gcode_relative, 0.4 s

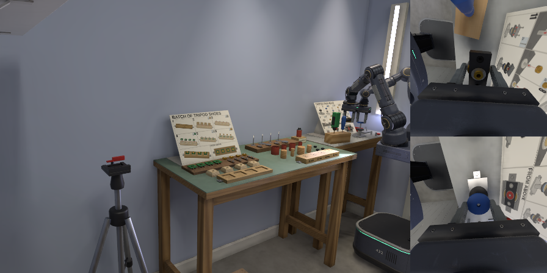R 438 -91 125, 0 0 -100, 100 0 0, 52. L 438 91 147, 0 0 -100, 100 1 0, 56. Base. Camera -902 2296 548, 81 -54 -23, -55 -84 2

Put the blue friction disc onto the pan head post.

T1 G91 G1 X0.3 Y0.5 Z-15.3 A0.0 B0.0 C0.0 S43.8
T2 G91 G1 X0.0 Y0.0 Z0.0 A0.0 B0.0 C0.0 S44.8
